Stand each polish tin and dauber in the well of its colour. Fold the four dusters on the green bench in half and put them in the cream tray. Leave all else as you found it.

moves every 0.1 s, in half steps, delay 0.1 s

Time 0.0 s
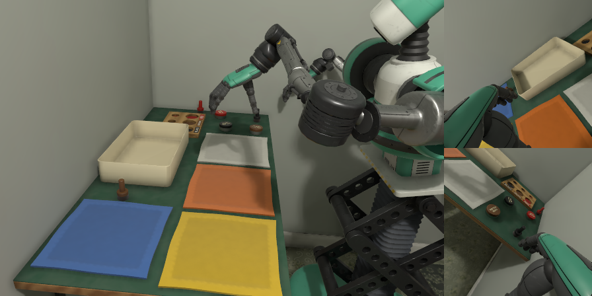C526 R589609607499600501400499502096t515488623i521606624m504606625r487607622l472604602e668599559 L513579475501600500600499497096t515512623i521394624m504394625r487393622l472396602e551549391

hold
B503501500
B510505500
B520509500
B529513500
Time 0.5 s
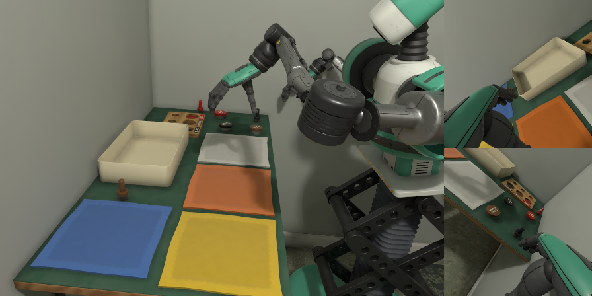C526 R587609606499600500400499502096t515488623i521606624m504606625r487607622l472604602e665599557 L510578474500600499600500497096t515512623i521394624m504394625r487393622l472396602e547549389

B536516500
B539518500
B539518500
B535516500
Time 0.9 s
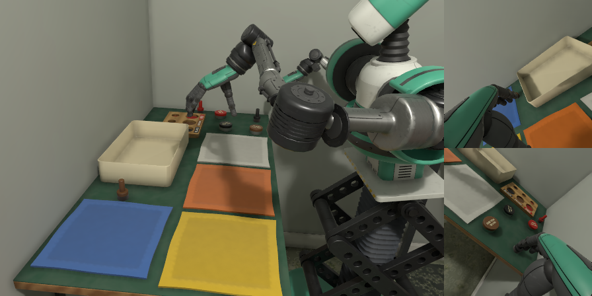C526 R570609599499600501400499502096t515488623i521606624m504606625r487607622l472604602e649599551 L493579466501600500600499497096t515512623i521394624m504394625r487393622l472396602e532549383

B529513500
B520509500
B511505500
hold
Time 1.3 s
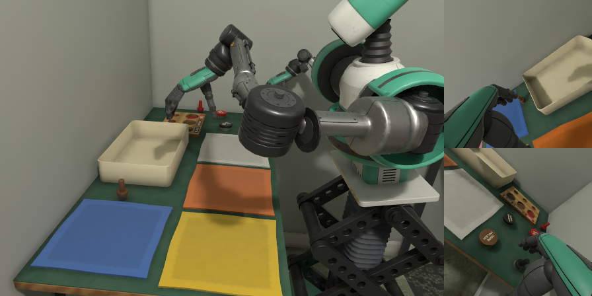C526 R560609595500600501400500502096t515488623i521606624m504606625r487607622l472604602e640599547 L484579462501600500600499497096t515512623i521394624m504394625r487393622l472396602e523549379

hold
hold
L500500500
hold
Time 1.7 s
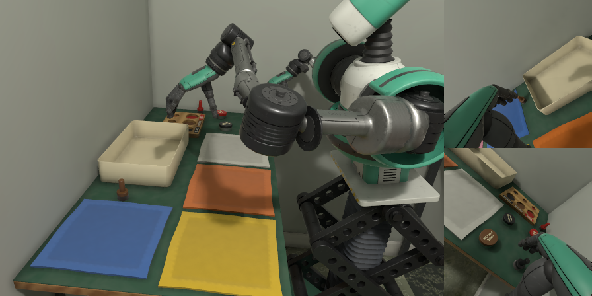C526 R561609595499600501400499502096t515488623i521606624m504606625r487607622l472604602e640599547 L485579463501600500600499497096t515512623i521394624m504394625r487393622l472396602e523549379

hold
hold
hold
hold
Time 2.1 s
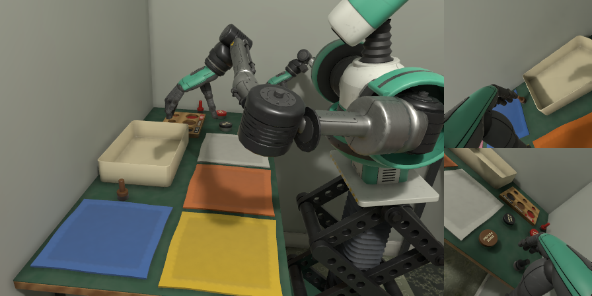C526 R561609595499600501400499502096t515488623i521606624m504606625r487607622l472604602e640599547 L485579463501600500600499497096t515512623i521394624m504394625r487393622l472396602e523549379

Rr500497501
Ri501500500m501500500r500476499l501488505
Ri502500500m502500500r501442481l504457504
Ri502500500r502441455l507438480
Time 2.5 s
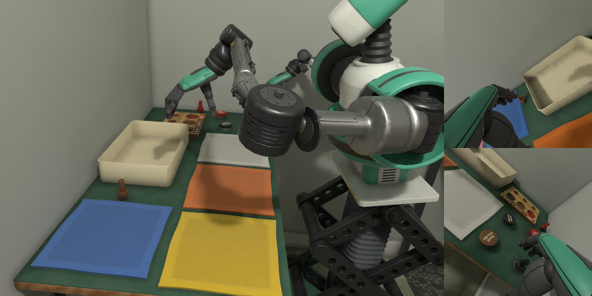C526 R561609595499600501400499502096t515488623i522605624m505606625r487575619l473586609e640599547 L485579463501600500600499497096t515512623i521394624m504394625r487393622l472396602e523549379

Rr502465451l505452456
Rr501491469l502480458
Rl501499479
Rl501501495
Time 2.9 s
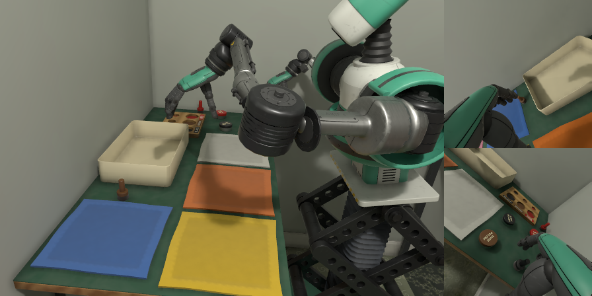C526 R561609595499600501400499502096t515488623i523606624m506606625r489540570l478538563e640599547 L485579463501600500600499497096t515512623i521394624m504394625r487393622l472396602e523549379

R498500498t500501500m500499500r501500498l501500498
R495502495500502500500r501500498
R489506490500504500500i500498501r500501497l500501497
R483510481500508500500t500502501m500498500r500500498l500500499
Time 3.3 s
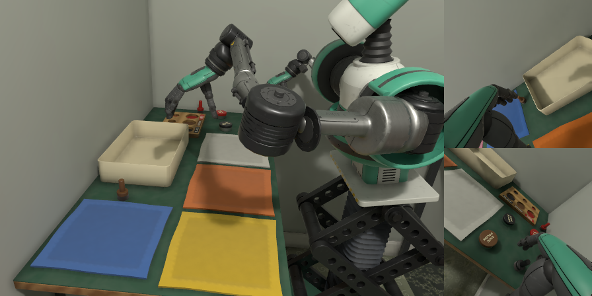C526 R560610594499600501400499503096t515489623i523605624m506606625r490540568l479538561e640599547 L485579463501600500600499497096t515512623i521394624m504394625r487393622l472396602e523549379

R474514474500512500500t500504501i500496501m500496500r500500498l500501499
R467516467500516500500t500507502m500499500r500500499l500500499
R463518464500516500500t500502501i501500500m500499500
R463520464500518500500t500502500i501498500
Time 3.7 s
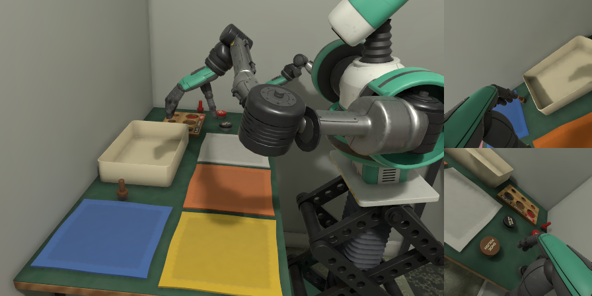C526 R554613588500600500401500513094t515494625i523602625m506603625r490540566l479539559e640601544 L485579463501600500600499497096t515512623i521394624m504394625r487393622l472396602e523549379

R463520464500518500500t500509501i500495501m500494500r500500499l500500499
R463520464500516500500t500502500i500497500m500497500r500501500l501500500
R463520464500516500500t500501500i500497500m501495500r500500501
R467518467500516500500i500498499m501495500r500500501l500500501
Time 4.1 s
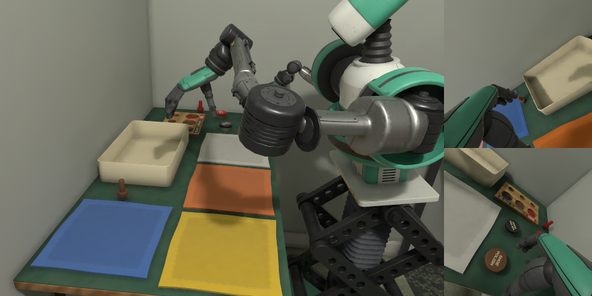C526 R546618581500600500403500525086t515497626i524597626m506599625r490540566l479539559e639603543 L485579463501600500600499497096t515512623i521394624m504394625r487393622l472396602e523549379

R474514472500512500500t500499499i500497500m500495500
R483508481500508500500t500500499i500497500
R489506490t500503499i500498500
R495502495t500502500m500498500
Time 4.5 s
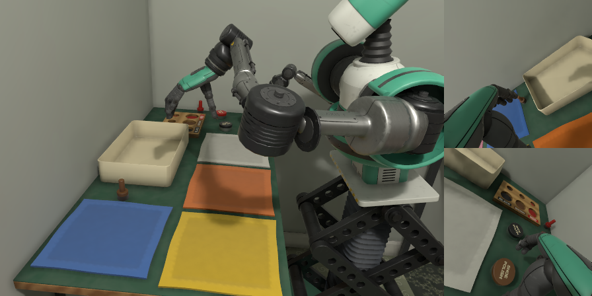C526 R542620576500600500405500532081t515498625i524593626m506594625r490540566l478539560e638604543 L485579463501600500600499497096t515512623i521394624m504394625r487393622l472396602e523549379

Rt500509501i500496500m500495500r500500498l501500498
Rt500501500i500500499m501500500r500500499l501500500
Ri500501500m500502500
Rm500502500r500500501l500500501
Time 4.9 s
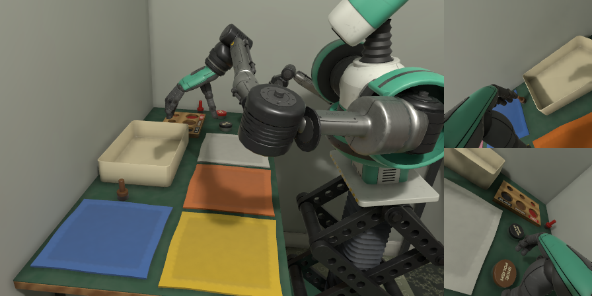C526 R542620576500600500405500531076t515502625i524592625m507593625r490540565l479539559e638604543 L485579463501600500600499497096t515512623i521394624m504394625r487393622l472396602e523549379

R502504500500502500500
R502508500
R502516498t500501500i500499500m500499500
R502522498i500501500m500499500
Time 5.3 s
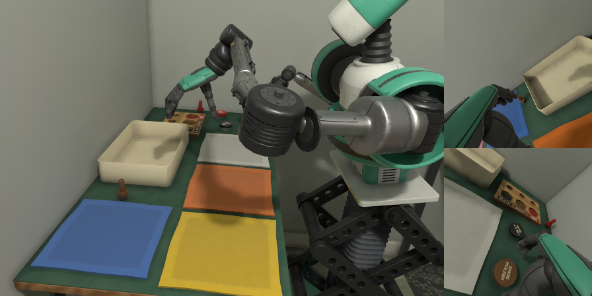C526 R542622576500600500405500532078t515501624i524593625m506593625r490540566l479539560e638605542 L485579463501600500600499497096t515512623i521394624m504394625r487393622l472396602e523549379

R502528498t500506500i500498500m500497500r500500499l500500499
R500528498t500502500m500498500r499500500l500501500
R502526498t500505500i500497500m500497500l500500499
R502522498t500499500m500499500l500500501
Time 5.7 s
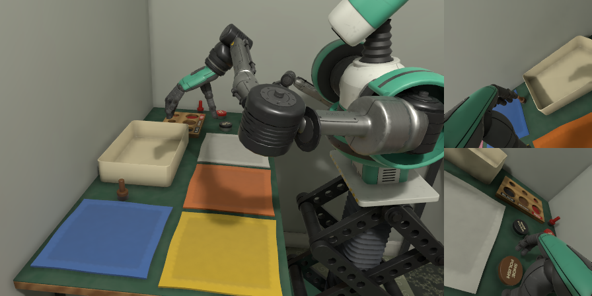C526 R542628576500600500405500532071t515505624i524591625m506590625r490540566l479539559e639605539 L485579463501600500600499497096t515512623i521394624m504394625r487393622l472396602e523549379

R502516498
R500508498m500501500r501500500
hold
R500500500
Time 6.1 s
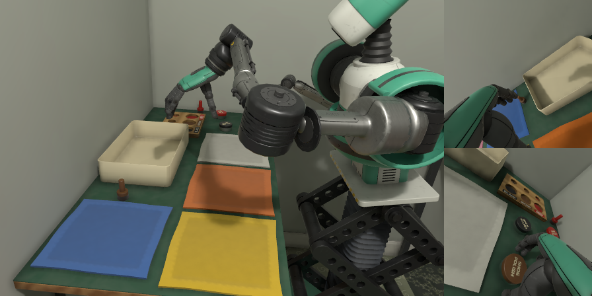C526 R543630576500600500405500532072t515504624i524590625m506590625r490540566l478539560e640606538 L485579463501600500600499497096t515512623i521394624m504394625r487393622l472396602e523549379

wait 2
Rt500504500i500497500m500496500
Rt500509500i500491500m500490500
Rt500512500i500488500m500488500
Rt500511500i500488500m500488500
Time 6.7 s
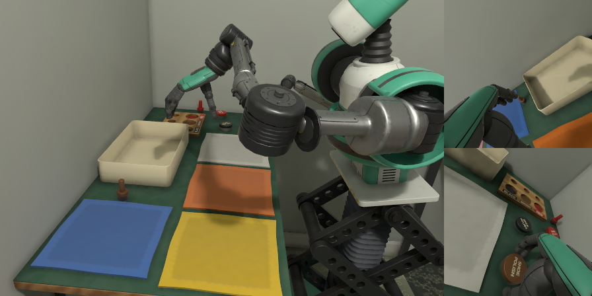C526 R543630576500600500405500532056t515512625i524582626m506582625r490540566l479539560e640606538 L485579463501600500600499497096t515512623i521394624m504394625r487393622l472396602e523549379

Rt500499500i500501500m500501500l500500499
Rt500504500i500502500m500500499r500500498l500500498
Rt501512498i499498499m500497498r500500497l501500497
Rt501515498i499494499m500494498
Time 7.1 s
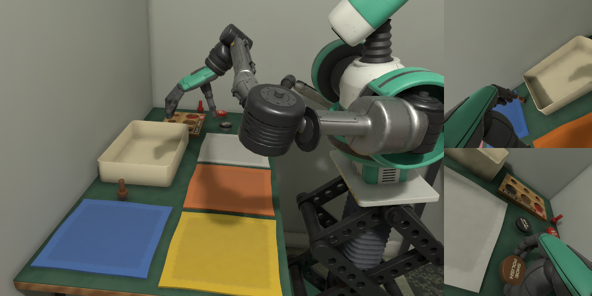C526 R543630576500600500405500532051t515515624i524580625m506581625r491540564l479539558e640606538 L485579463501600500600499497096t515512623i521394624m504394625r487393622l472396602e523549379

Rt501517497i499491499m500490498r500500497l501501497
Ri500490499m500488498r500500497
Rl500500498
Rr499500497l500500498
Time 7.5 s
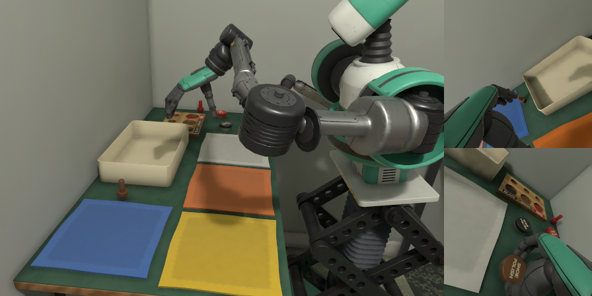C526 R543630576500600500405500532048t516516624i524578625m506579625r491540561l479540555e640606538 L485579463501600500600499497096t515512623i521394624m504394625r487393622l472396602e523549379

Rl500500498
Rt500510499i499495500m500493499r500500499
Rt500502500i500499500m500498500r501500501l500500501
Rt500499500i500501500m500501500
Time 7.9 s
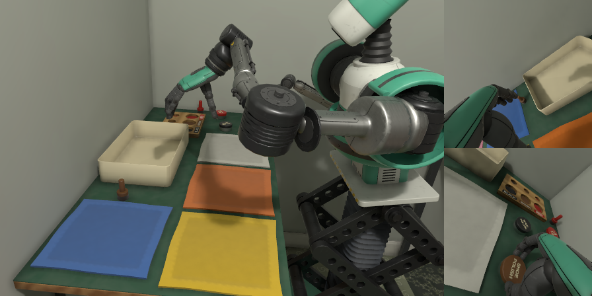C526 R543630576500600500405500532049t515516624i524579625m506580625r491540559l479540554e640606538 L485579463501600500600499497096t515512623i521394624m504394625r487393622l472396602e523549379

Rt500499500i500501500m500501500
Rt500498500i500502500m500502500r500500501
Rt500498500i500502500m500502500
Rt500496500i500504500m500504500
hold
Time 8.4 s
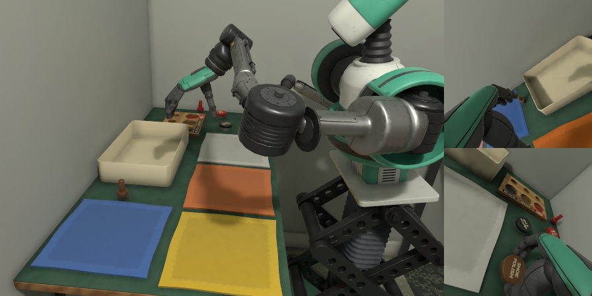C526 R543630576500600500405500532054t515513624i524582625m507583625r491540561l479540555e640606538 L485579463501600500600499497096t515512623i521394624m504394625r487393622l472396602e523549379

Rt500497500m500501500r499500502l500500502
hold
Rl500500503
Rr500500502
R500500500r500500502
R500502500r500500502l500500501
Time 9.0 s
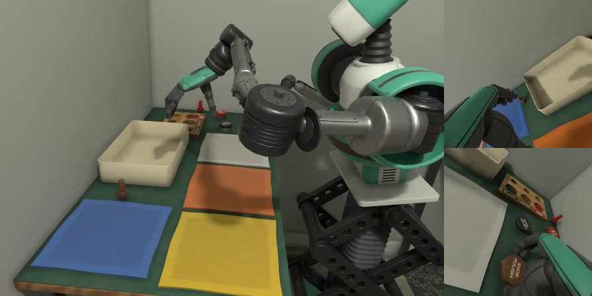C526 R543630576500600500405500532060t515510624i524584625m507585625r490540564l478540558e640606538 L485579463501600500600499497096t515512623i521394624m504394625r487393622l472396602e523549379

R500504500r500500502
R500506500
R500506500l501499501
hold
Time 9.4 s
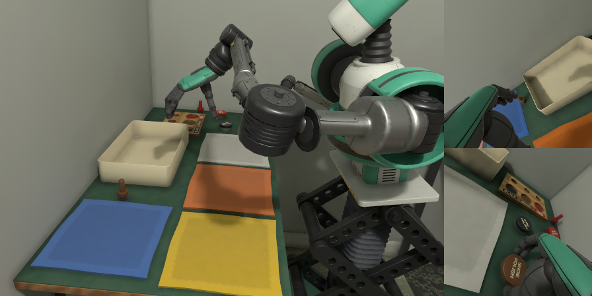C526 R543631576500600500405500532060t515510624i524584625m507585625r490540566l478540559e640606538 L485579463501600500600499497096t515512623i521394624m504394625r487393622l472396602e523549379

hold
Rt500502500i499499500m500499500
Rt500505500i499493500m500493500
Rt500505500i500494500m500490500
Rt500505500i500495500m500495500
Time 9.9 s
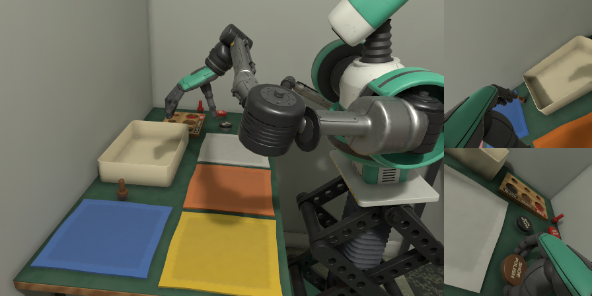C526 R543631576500600500405500532053t515512624i523580625m507581625r490540566l479539560e640606537 L485579463501600500600499497096t515512623i521394624m504394625r487393622l472396602e523549379

Rt499500500i500495500m500501500
Rt500506500i500498500m500498499
Rt501513499i500496500m500494499r500500498l500500498
Rt502519497i499493499m499491498r500500497
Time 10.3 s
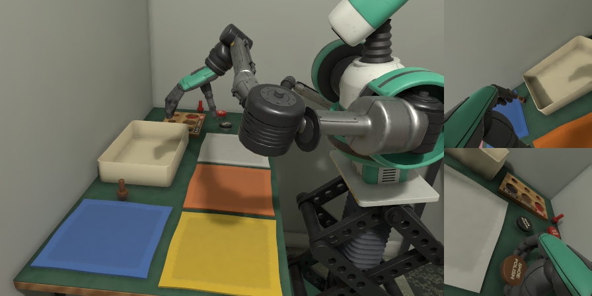C526 R543631576500600500405500532051t515512624i524578626m507579625r490540566l479539559e640606537 L485579463501600500600499497096t515512623i521394624m504394625r487393622l472396602e523549379

Rr500500497l501500497
Rt501518497i499490498m500489498r500500497
Rr500500497l501501497
Rr500500497
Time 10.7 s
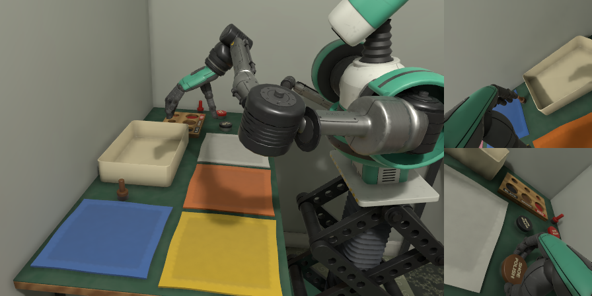C526 R543631576500600500405500532049t515514624i524578625m506579625r490539562l479539556e640606537 L485579463501600500600499497096t515512623i521394624m504394625r487393622l472396602e523549379

hold
Rm500491498r500501497l500500498
R500492500
R498484500
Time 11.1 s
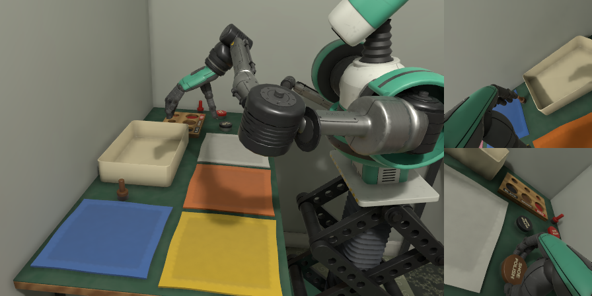C526 R543631576500600500405500532049t515514624i524577625m506578625r491540558l479540553e640606538 L485579463501600500600499497096t515512623i521394624m504394625r487393622l472396602e523549379

R494466501r499501498l500501498
R487448504500498502500
R469444507
R444454510r500502499l500501499
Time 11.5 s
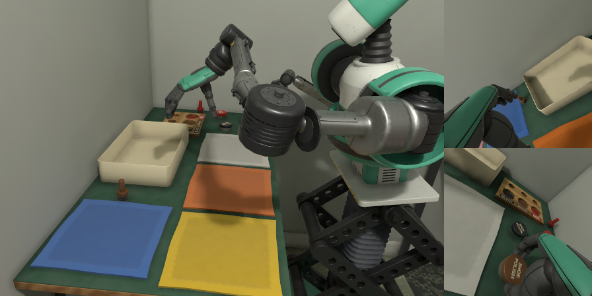C526 R540622576499600500405499531049t515514624i524577625m506578625r490541556l479541551e636605543 L485579463501600500600499497096t515512623i521394624m504394625r487393622l472396602e523549379

R425470513
R415486514e435482571
R413494513
R413496513
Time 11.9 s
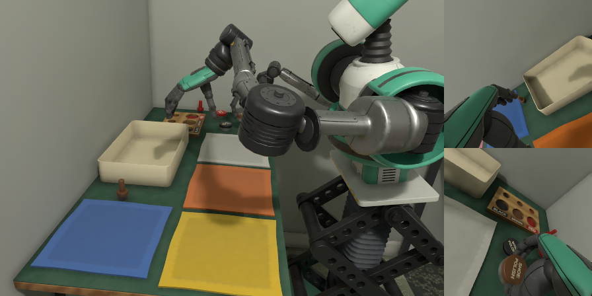C526 R523619579500600499405500531049t515514624i524577625m506578625r490543556l478542551e623602558 L484579463501600500600499497096t515512623i521394624m504394625r487393622l472396602e523549379

R413496511
R413498511
R413498511
R413498513
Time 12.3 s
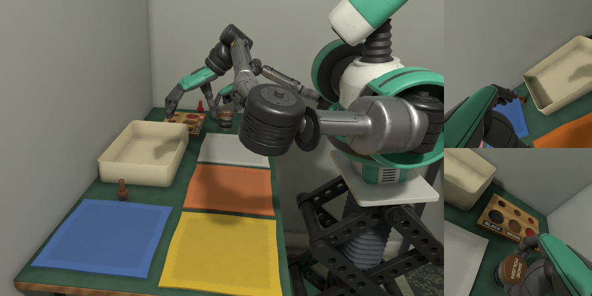C526 R505618581500600499405500531049t515514624i524577625m506578625r490543556l478542551e608597567 L485579463501600499600499497096t515512623i521394624m504394625r487393622l472396602e523549379

R413496511e432456538
R411496511502500502500
R413500511
R413506511
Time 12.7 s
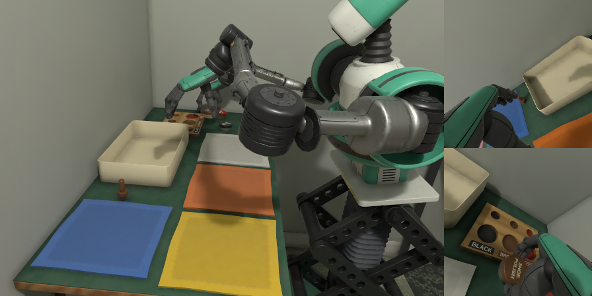C526 R487618583500600500405500532049t515514624i524577625m506578625r490543556l478542551e593588574 L485579463501600499600499497096t515512623i521394624m504394625r487393622l472396602e523549379

R422514511
R430518508
R449520503
R466514499
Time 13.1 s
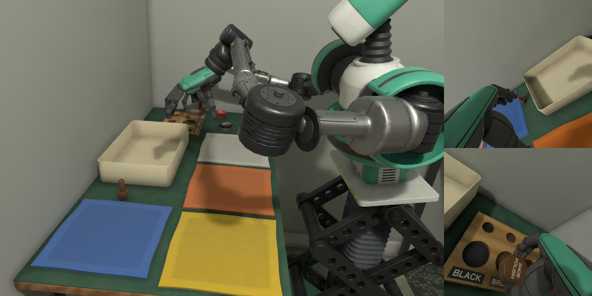C526 R474621586500600499405500532049t515514624i524577625m506578625r490543556l478542551e580587572 L484579463501600499600499497096t515512623i521394624m504394625r487393622l472396602e523549379

R482508497
R492502497502500500500
hold
hold
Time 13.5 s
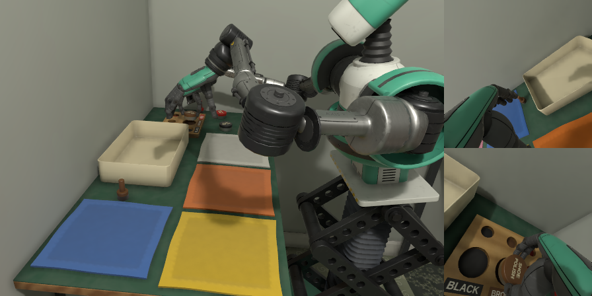C526 R471622585500600500405500532049t515514624i524577625m506578625r490543556l478542551e578588571 L485579463501600500600499497096t515512623i521394624m504394625r487393622l472396602e523549379

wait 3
R500500500
R500502500
R498504502
R498506502
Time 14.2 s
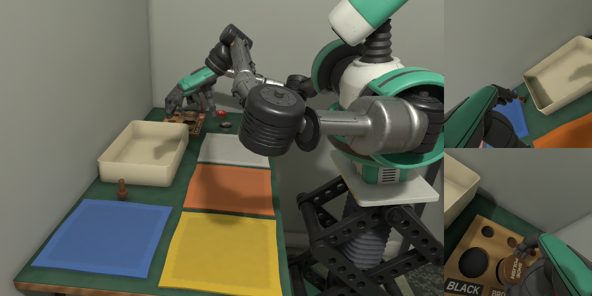C526 R471623585500600500405500532049t515514624i524577625m506578625r490543556l478542551e577589571 L485579463501600500600499497096t515512623i521394624m504394625r487393622l472396602e523549379

R498508502
R498510500500498500500
R500510500
R500510500
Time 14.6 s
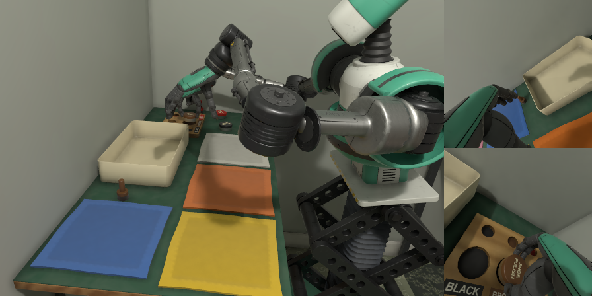C526 R471625586500600500405500531049t515514624i524577625m506578625r490543556l478542551e577589571 L485579463501600500600499497096t515512623i521394624m504394625r487393622l472396602e523549379

R500510500
R500510500
R500510500
R500512498
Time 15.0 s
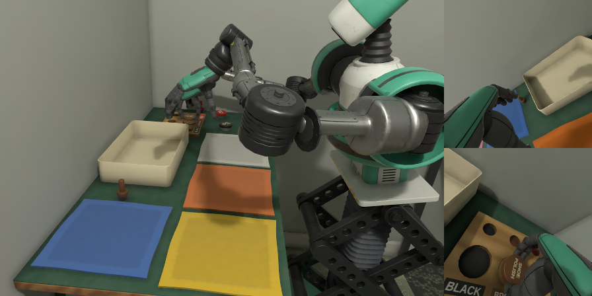C526 R471627586500600500405500531049t515514624i524577625m506578625r490543556l478542551e577590570 L485579463501600500600499497096t515512623i521394624m504394625r487393622l472396602e523549379

R500510498
R502508498
R502508498
R500498500
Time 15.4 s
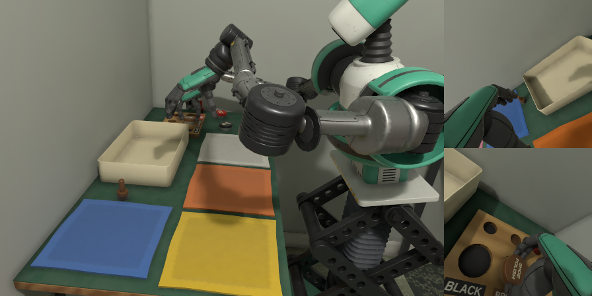C526 R471629586499600500405499531049t514514624i524577625m506579625r490543556l478542551e578590570 L485579463501600500600499497096t515512623i521394624m504394625r487393622l472396602e523549379

R498496498
hold
R500500498
Rt503519497
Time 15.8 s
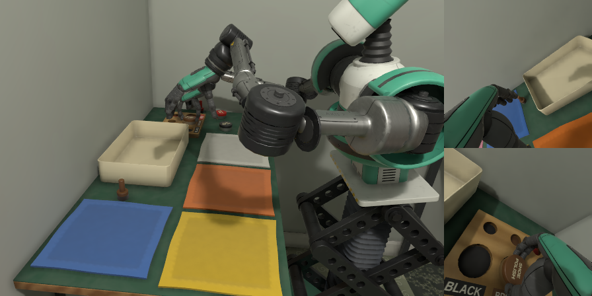C526 R471628586500600500405500531049t514514624i524577625m506579625r490543556l478542551e577590570 L485579463501600500600499497096t515512623i521394624m504394625r487393622l472396602e523549379

hold
R501500496t503515498i499493499m500492498
Rt501506500i499497500m500497500
Rt500499500i500501500m500501500
